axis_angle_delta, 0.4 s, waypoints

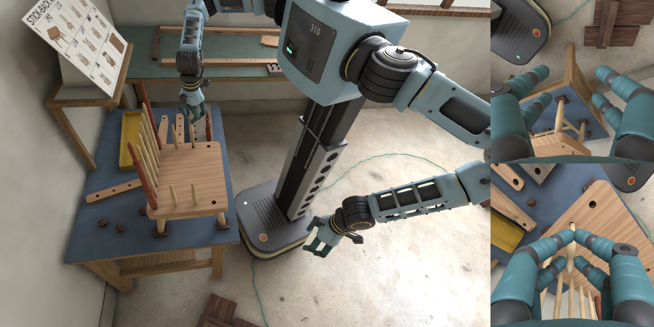R 397 -183 970, 0 0 -100, -50 87 0, 0, tips 19 -5 130, 19 9 130, -19 8 131, -19 -14 131. L 197 381 864, 15 -15 -98, 71 71 0, 50, tips 19 33 131, 19 -33 131, -19 -33 131, -19 33 131. Base. Camera 580 531 1595, -33 -54 -77, -90 43 9

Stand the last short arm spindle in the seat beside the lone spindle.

right position: 0.2 -0.1 -0.4; gripper: 0.0; thumb: 0.0 0.3 -0.1; index: 0.0 -0.3 -0.2; middle: 0.0 -0.6 -0.3; ring: 0.0 0.7 -0.2
left position: 0.0 0.0 0.0; gripper: 4.9; thumb: 0.0 0.0 0.0; index: 0.0 0.0 0.0; middle: 0.0 0.0 0.0; ring: 0.0 0.0 0.0
base: 0.0 0.0 0.0
